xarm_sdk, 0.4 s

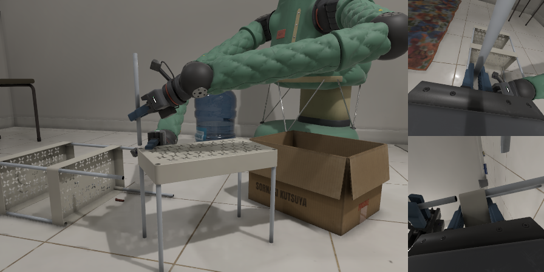R 958 318 249, 54 84 1, 0 1 -100, 46. L 987 292 363, 57 -68 -46, -77 -64 -1, 11. Camera 1219 1094 461, -48 -86 -19, -87 49 -1
right.set_servo_cartesian([958.4, 317.8, 248.6, -89.6, 0.5, -32.9])
right.set_gripper_position(352)
left.set_servo_cartesian([986.6, 291.7, 362.7, -179.0, -62.7, -51.0])
left.set_gripper_position(84)

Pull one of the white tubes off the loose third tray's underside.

right.set_servo_cartesian([957.2, 317.3, 242.7, -90.1, 0.5, -32.9])
right.set_gripper_position(275)
left.set_servo_cartesian([985.9, 291.5, 372.9, -179.2, -62.6, -50.9])
left.set_gripper_position(3)
